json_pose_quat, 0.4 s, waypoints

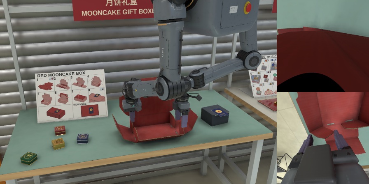R 175 -19 94, 0 0 -100, 89 -45 0, 73. L 386 139 81, 16 -14 -98, -46 -88 5, 0. Base. Camera -644 973 775, 70 -60 -37, -65 -76 -1
{"right": {"position": [0.175, -0.019, 0.094], "rotation": [0.002, 0.852, 0.524, -0.001], "gripper": 0.073}, "left": {"position": [0.386, 0.139, 0.081], "rotation": [0.048, 0.966, -0.235, 0.094], "gripper": 0.000}, "base": [0.000, 0.000, 0.000]}

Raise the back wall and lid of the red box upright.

{"right": {"position": [0.190, -0.027, 0.088], "gripper": 0.070}, "left": {"position": [0.386, 0.138, 0.075], "rotation": [0.050, 0.966, -0.235, 0.096], "gripper": 0.001}}
